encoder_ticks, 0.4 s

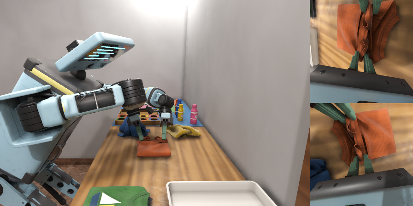R joints 136 -10 -104 96 -93 93 -78, 427 69 44, 31 -28 -91, -1 -96 29, 16. L joints 118 37 -90 93 112 -63 -133, 544 78 40, -9 -57 -82, 0 82 -57, 16. Torso joints 302. Base. Camera 451 -939 455, 4 97 -22, 100 -4 2
3600,1936,860,3139,994,3108,1163,16,3395,2474,1023,3101,3323,1337,529,16,302,0,0,2048

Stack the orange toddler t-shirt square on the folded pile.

3600,1937,867,3141,989,3100,1169,24,3396,2484,1027,3106,3324,1331,526,24,302,0,0,2048
